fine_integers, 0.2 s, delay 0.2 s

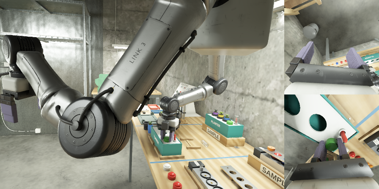R 214 -214 976, 0 0 -100, -100 9 0, 33. L 495 294 1194, 8 -7 -99, 10 -99 7, 94. Base. Camera -4 612 1345, 40 -90 -18, -91 -41 4
21375,-21422,97564,21126,-23222,-15,3296,49531,29381,119404,30642,1572,1221,9400,0,0,0

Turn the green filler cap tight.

21360,-21306,97457,8769,-30205,133,0,49520,29394,119426,30649,1573,1223,9400,0,-11,-1
